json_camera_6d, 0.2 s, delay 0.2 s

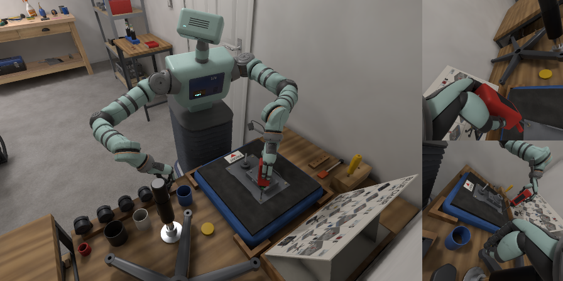R -165 158 837, 4 77 63, 100 -7 3, 0, tips 10 36 103, 18 41 105, 3 42 105. L 190 111 790, 0 78 63, 14 -62 77, 35, tips 10 -14 104, 18 -61 105, 4 -62 106. Base. Camera 839, -3 -77 -64
{"right": {"position": [-0.165, 0.158, 0.837], "rotation": [-0.065, -0.631, 0.773, 0.997, -0.069, 0.027], "gripper": 0.000, "thumb": [0.010, 0.036, 0.103], "index": [0.018, 0.041, 0.105], "middle": [0.003, 0.042, 0.105]}, "left": {"position": [0.190, 0.111, 0.790], "rotation": [-0.990, -0.088, 0.114, 0.144, -0.623, 0.769], "gripper": 0.035, "thumb": [0.010, -0.014, 0.104], "index": [0.018, -0.061, 0.105], "middle": [0.004, -0.062, 0.106]}, "base": [0.000, 0.000, 0.000]}

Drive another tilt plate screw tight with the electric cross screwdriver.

{"right": {"position": [-0.165, 0.159, 0.837], "rotation": [-0.065, -0.632, 0.773, 0.997, -0.068, 0.028], "gripper": 0.000, "thumb": [0.009, 0.037, 0.102], "index": [0.018, 0.039, 0.105], "middle": [0.003, 0.042, 0.104]}, "left": {"position": [0.190, 0.117, 0.794], "rotation": [-0.989, -0.093, 0.116, 0.149, -0.627, 0.765], "gripper": 0.018, "thumb": [0.015, -0.062, 0.081], "index": [0.017, -0.030, 0.092], "middle": [0.004, -0.048, 0.102]}, "base": [0.000, 0.000, 0.000]}
